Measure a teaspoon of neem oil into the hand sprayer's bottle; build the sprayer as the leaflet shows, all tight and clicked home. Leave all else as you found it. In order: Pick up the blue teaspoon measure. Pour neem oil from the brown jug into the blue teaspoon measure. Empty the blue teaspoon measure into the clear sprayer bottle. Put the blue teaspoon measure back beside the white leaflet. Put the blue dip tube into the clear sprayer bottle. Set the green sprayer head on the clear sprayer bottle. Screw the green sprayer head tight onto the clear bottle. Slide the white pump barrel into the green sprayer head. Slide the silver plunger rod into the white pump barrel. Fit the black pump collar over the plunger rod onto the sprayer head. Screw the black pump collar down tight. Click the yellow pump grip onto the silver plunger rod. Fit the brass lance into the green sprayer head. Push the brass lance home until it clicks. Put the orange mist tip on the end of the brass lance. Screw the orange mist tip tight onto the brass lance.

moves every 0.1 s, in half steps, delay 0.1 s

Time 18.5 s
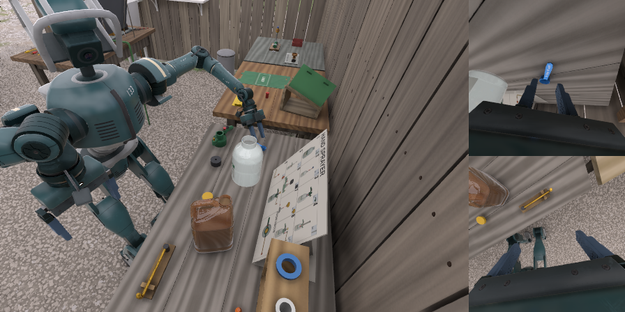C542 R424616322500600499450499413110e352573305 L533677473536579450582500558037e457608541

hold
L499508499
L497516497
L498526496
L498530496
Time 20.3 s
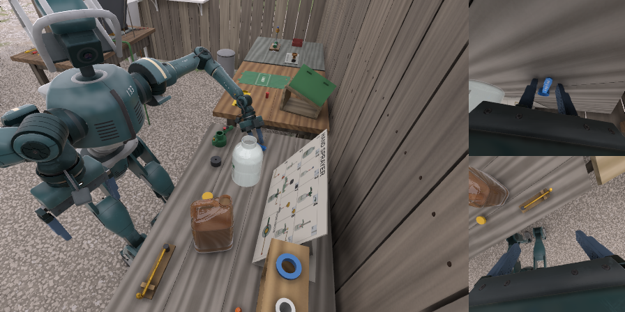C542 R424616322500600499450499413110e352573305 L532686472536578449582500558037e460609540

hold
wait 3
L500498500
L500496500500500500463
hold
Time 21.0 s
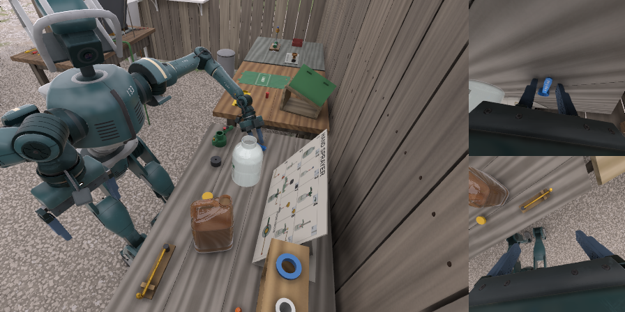C542 R424616322500600499450499413110e352573305 L532686472535579450582500558037e460609540

hold
hold
hold
hold
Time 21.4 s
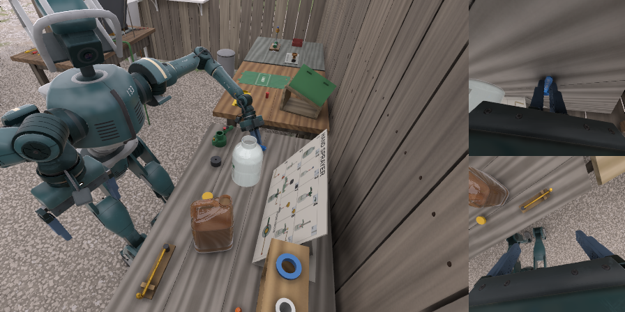C542 R424616322500600499450499413110e352573305 L532685472535579450582500558011e459609540

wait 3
R504506504503500500500
R510514512508502497500
R516524521514504494500
R522530529519506491500
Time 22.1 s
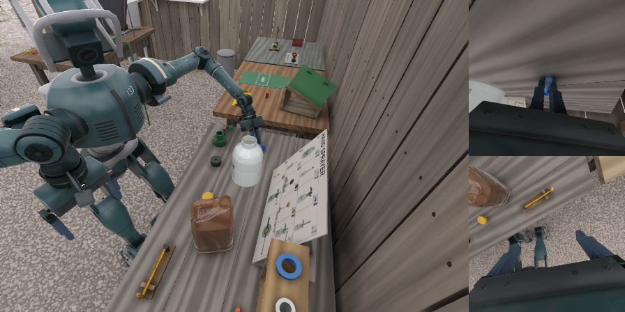C542 R425617324501600502450502414110e353574305 L532685473535579450582500558011e459609540

R527536539524510489500e505530486
R532542548531512487500e505540483
R533546555535516486500e504542484
R536544561540520486500e499542486
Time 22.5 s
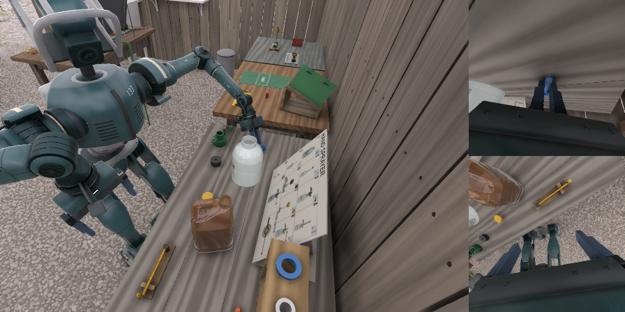C542 R431625331508598518445520419110e354580302 L532685473535579450582500558011e459609540

R537540566546526488500e498550485
R538536568552530488500e494554486
R537530566556536489500e488556489
R536522561556542492500e481556491
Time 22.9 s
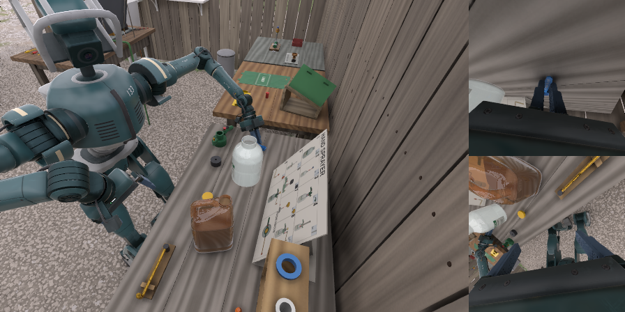C542 R438633345522586546436548441110e354589299 L532685472535579450582500558011e459609540

R535514554559546495500e480552495
R534510543562550498500e474552498
R534506528562552500500e470554500
R532506513561556505500e468548503
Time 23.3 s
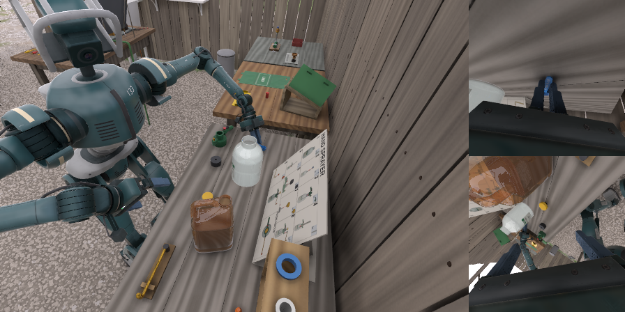C542 R446637356543561567426566488110e350600298 L532685472535579450582500558011e459609540

R527506498558556508500e468536506
R523508483556556508500e464530510
R519512471553556511500e464528510 Le499504501
R511516464549556512500e464522513
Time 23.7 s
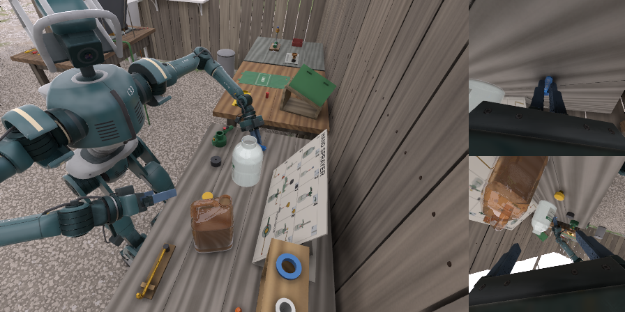C542 R452638357568535565429555544110e343608299 L532685472535579450582500558011e459609540

R505520459543554512500e465514514
R500524453540550513500
R494528454536546511500
R490530455530542512500
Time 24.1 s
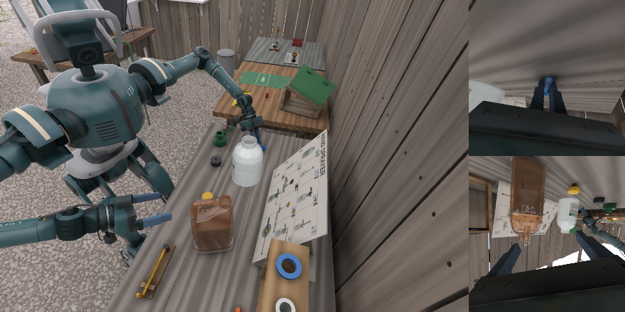C542 R453642348587524544451528583110e336612301 L532685473535579450582500558011e459609540

R487526458526536510500
R486524465520530508500
R486522471516526506500
R489516476512520505500
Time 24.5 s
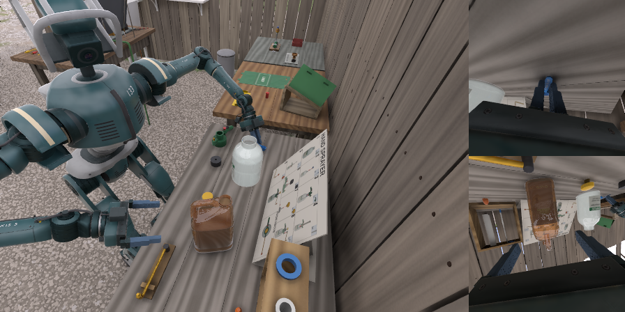C542 R451648340594524524474507596110e331612303 L532685472535579450582500558011e459609540

R492512485507514504500
R495506493503506503500
hold
hold
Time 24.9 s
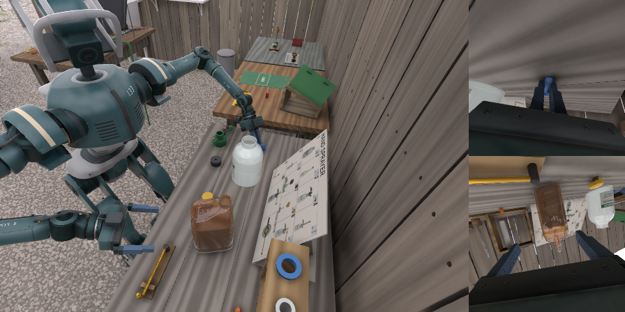C542 R449650336596526515485500599110e330611304 L532685472535579450582500558011e459609540

R509504502501500499500
R519510509501500496500
R533518517501500493500
R546522524501500490500e556546484
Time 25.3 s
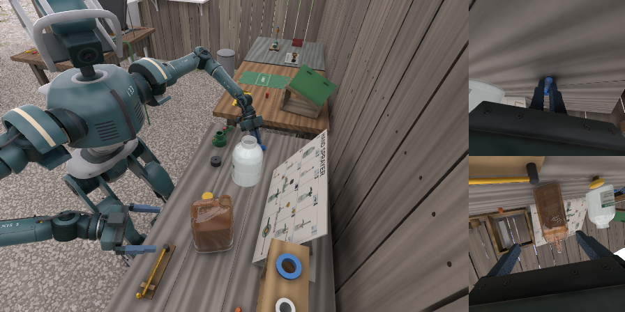C542 R451651337596524515484500599110e332613303 L532685473535579450582500558011e459609540

R555526526501500490500e563558488
R556528527502502489500e566562493
R560528523501502490500
R563526520501500493500
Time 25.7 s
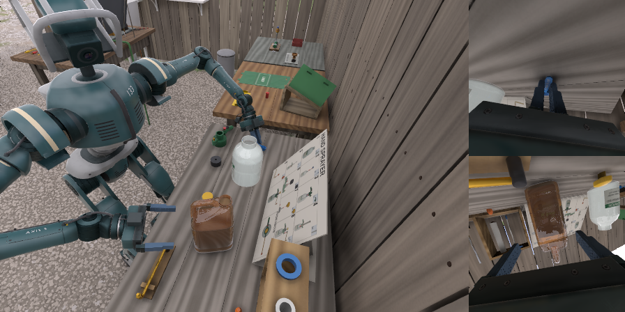C542 R462656342597517515485500599110e345624300 L532685472535579450582500558011e459609540

R567526516
R568526511
R565522509
R560520509
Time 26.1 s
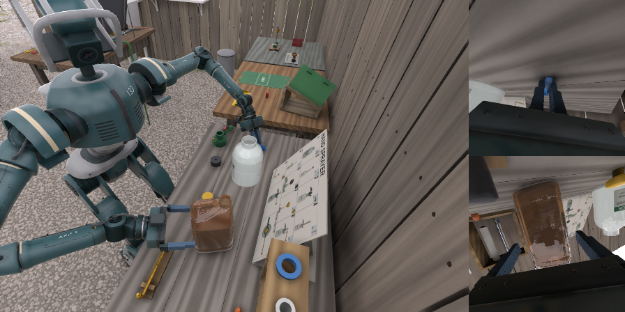C542 R476662346598514515485500599110e359633301 L532685472535579450582500558011e459609540

R551514506
R541510505
R528506505
R517504502
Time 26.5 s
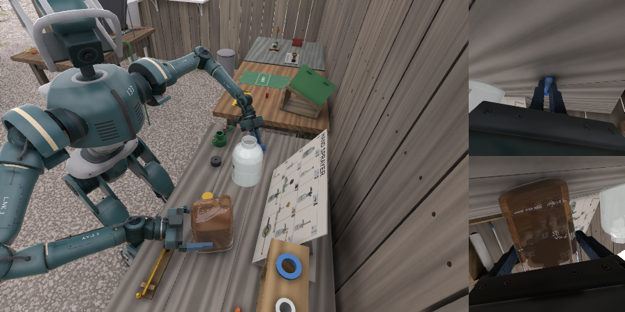C542 R487665347598514515485500599110e370637303 L532685472535579450582500558011e459609540

hold
R503500500
hold
R500500500500500500460
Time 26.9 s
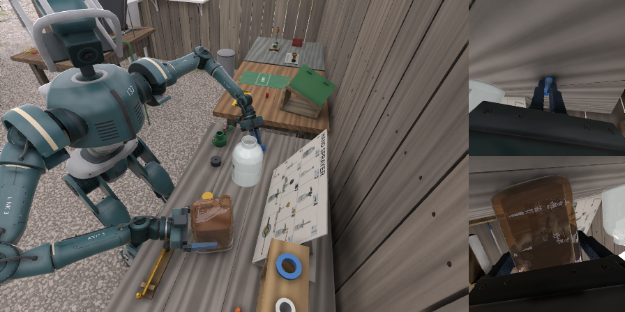C542 R489665348598514515485500599110e372638303 L532685473535579450582500558011e459609540

R500500500500500500460
R500500500500500500460
R500500500500500500460
R500500500500500500490
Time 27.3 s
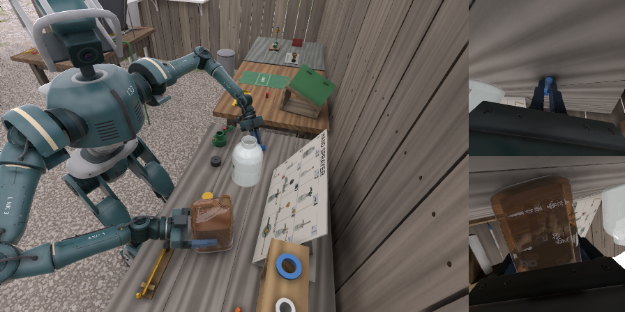C542 R489665348598514515485500599090e372638303 L532685473535579450582500558011e459609540

R500500500500500500490
R500500500500500500490
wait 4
R500498500 L500492500
R501496499 L500480500
R500488497 L500462497500498500500
R501480499 L497446494500496500500
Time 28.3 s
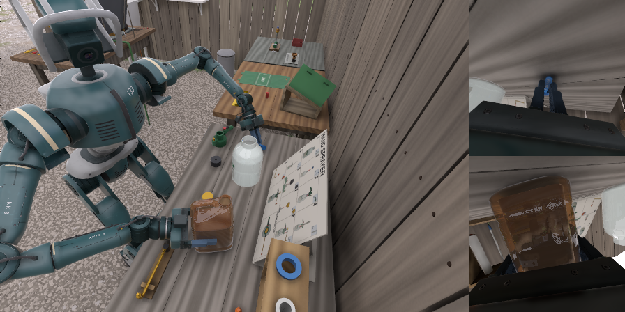C542 R489665348598514515485500599090e372638303 L533683472535579450582500558011e459608540

R500466500 L491420489500494500500
R500454503 L487402482500490500500
R499446501 L479390470500486500500
R500448500 L470388456500484500500e493502505
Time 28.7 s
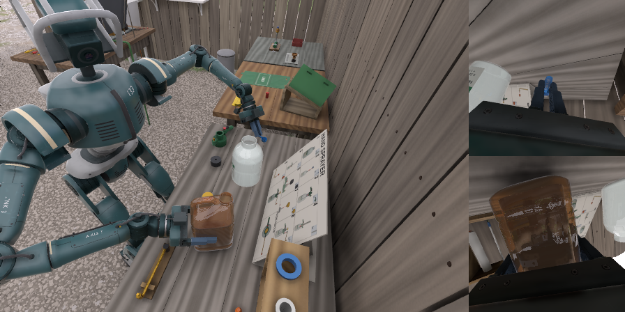C542 R489661348598515515485499599090e373634301 L531668470538579452579500562011e454607543

R500452500 L462390443500482500500e508506497
R500464503500500497500 L456396435500480503500
R500470500 L449404426500480503500
R500480500 L444414419500482500500
